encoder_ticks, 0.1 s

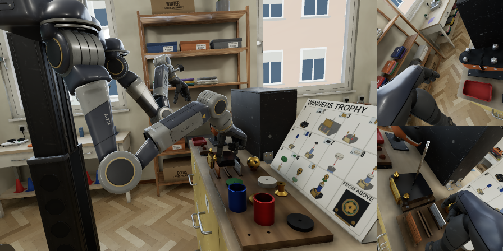R joints 39 26 -56 98 38 -74 -9, 484 -75 97, -6 14 -99, 81 58 3, 55, tips 15 -1 124, 15 95 125, 6 44 74, -10 40 66, -21 39 59. L joints 8 39 34 123 -24 -116 -17, 374 429 261, 0 0 -100, -72 -69 0, 96, tips 15 12 123, 21 -106 124, 4 -106 125, -13 -107 122, -28 -104 102. Torso joints 710. Base. Camera 287 -770 361, 9 98 -20, 99 -11 -7
2489,2342,1406,3163,2479,1202,1949,55,15,-1,124,15,95,125,6,44,74,-10,40,66,-21,39,59,2139,2496,2430,3445,1777,733,1857,96,15,12,123,21,-106,124,4,-106,125,-13,-107,122,-28,-104,102,710,0,0,2048

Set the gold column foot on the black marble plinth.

2510,2372,1422,3126,2563,1185,1860,55,15,0,124,15,95,125,6,44,74,-10,40,66,-22,40,59,2139,2496,2430,3445,1777,733,1857,96,15,12,123,21,-106,124,4,-106,125,-13,-107,122,-28,-104,102,710,0,0,2048
